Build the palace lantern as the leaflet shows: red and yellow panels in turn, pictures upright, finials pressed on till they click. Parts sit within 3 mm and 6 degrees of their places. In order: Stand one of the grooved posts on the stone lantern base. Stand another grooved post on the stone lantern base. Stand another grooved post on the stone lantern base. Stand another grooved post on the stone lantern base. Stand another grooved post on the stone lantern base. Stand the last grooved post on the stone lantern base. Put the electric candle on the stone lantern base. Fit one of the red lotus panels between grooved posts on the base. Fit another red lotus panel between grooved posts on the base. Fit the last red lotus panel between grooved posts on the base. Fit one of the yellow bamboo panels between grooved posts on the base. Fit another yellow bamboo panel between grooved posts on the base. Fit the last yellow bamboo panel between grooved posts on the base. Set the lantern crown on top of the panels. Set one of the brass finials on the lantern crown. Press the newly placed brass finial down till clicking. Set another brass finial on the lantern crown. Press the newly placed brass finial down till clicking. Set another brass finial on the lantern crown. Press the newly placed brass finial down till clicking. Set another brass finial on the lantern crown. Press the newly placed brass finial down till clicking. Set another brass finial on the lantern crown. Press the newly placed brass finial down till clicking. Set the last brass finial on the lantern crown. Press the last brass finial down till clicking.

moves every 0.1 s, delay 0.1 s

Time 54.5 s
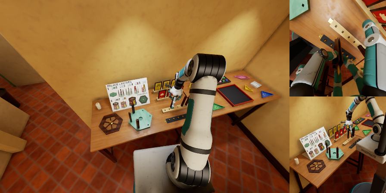C550 R562688400501600500600499499008t500490646i589471645m507510647r492510646l404469642e551555327

R457494471500518501500
R457495471500518501500
R456495471499518501500
R456495471499518500500
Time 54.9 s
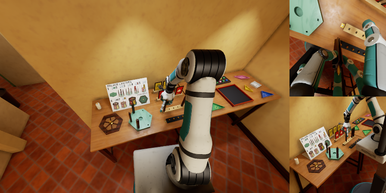C550 R543686388501600500596500472008t500490646i589471645m507510647r492510646l406470643e542547319

R456495470500518500500
R456495470500516501500
R456494470500515501500
R459500472500513501500
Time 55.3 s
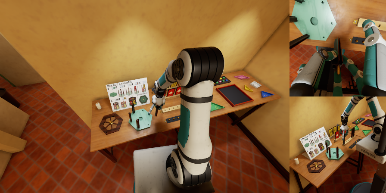C550 R524684375501600500585499448008t500490646i589471645m507510647r492510646l406470643e534542311

R465509476500510501500
R477521484499507501500
R490530492
R498530497m488481485r513483486
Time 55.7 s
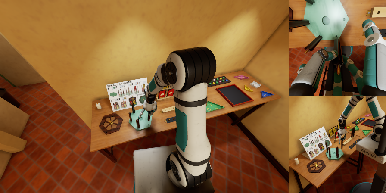C550 R508688365501600500576499435008t500490646i589471645m507510647r492510646l406470643e528542310

R500524499
R501514499
hold
hold
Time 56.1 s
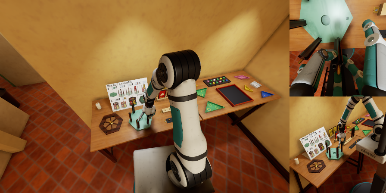C550 R507699364500600499576499435008t500490646i589471645m507510647r493510646l406470643e525548316

R501499499
hold
hold
R502499499
hold
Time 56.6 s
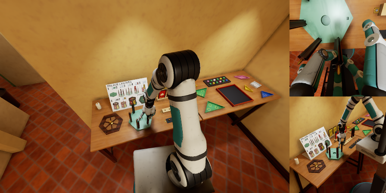C550 R507699365500600499576500435008t500490646i589471645m507510647r493510646l406470643e524548317

R502499499
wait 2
R502500499
R502502499
R502504499
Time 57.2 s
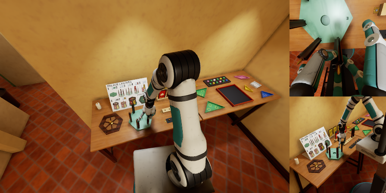C550 R508699365500600499576500435008t500490646i589471645m507510647r493510646l406470643e525548317

R502505499
R502505499
R501504499
R501504499
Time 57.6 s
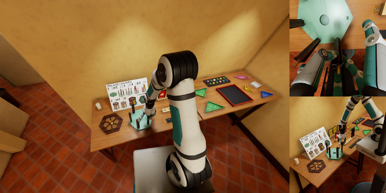C550 R508701364500600499576499435008t500490646i589471645m507510647r493510646l406470643e524549319

R501505499
R501505499
R501505499
R501504500501500500500
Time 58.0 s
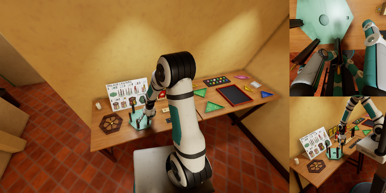C550 R508704364500600499576499435008t500490646i589471645m507510647r493510646l406470643e524551320

R501504500
R501505499
R501505499
R501504499t500521485r512483486
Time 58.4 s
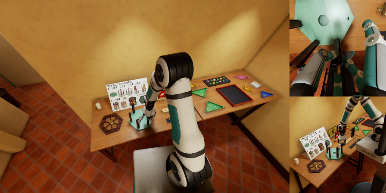C550 R508706365500600500576500435008t500490646i589471645m507510647r493510646l406470643e523552322

R501503499
hold
R501499499
hold
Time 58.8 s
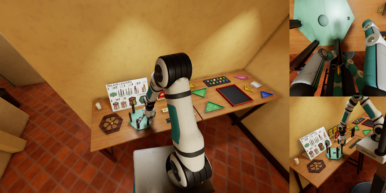C550 R508707365500600500576500435008t500489646i589471645m507510646r493510646l406470643e523553323

hold
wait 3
R502499499t500519488m490484488r510486489
R502498499t500508496m496493496r504494496
Rt500499500m500501500r500500501
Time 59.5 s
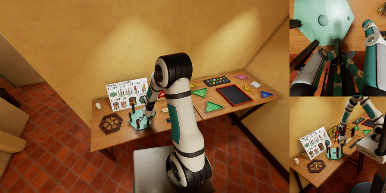C550 R508707364500600500576500435008t500489646i589471645m507510646r493510646l406470643e523553322

Rr500501500
Rt500500499m500500499r500500499
Rt500500499m500500499r500500499
Rt500498499m501501499r499501499
Rt500493500i506498497m504505500r496505500l496499497
Rt500491500i513496492m504506500r495506500l490497493
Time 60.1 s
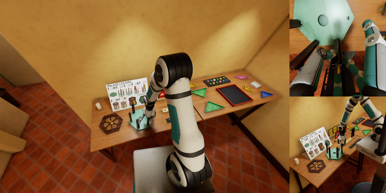C550 R508707364500600500576500435013t500486646i589471645m509512646r491512646l406470643e523553322

R501494500t500495501i515495491m503504501r497505501l486495490
R501486500i514496490r499502501l488496491
R501474499i511497491l491497492
R501462498i508498493
